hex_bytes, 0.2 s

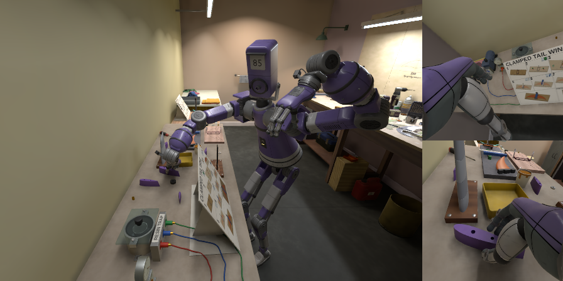R -254 665 1002, -38 91 14, 37 1 93, 35, tips 15 22 124, 24 72 125, 6 72 125, -10 40 66. L 238 224 583, 0 100 0, 88 0 48, 96, tips 15 12 123, 21 -106 124, 4 -106 125, -13 -107 122. Base. Camera 698, 0 42 91, 100 -1 0

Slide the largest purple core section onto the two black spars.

7F87FE807800800800A1E800800800800800800800800800800800800800800800800800800000800800800800800800800800800800800800800800800
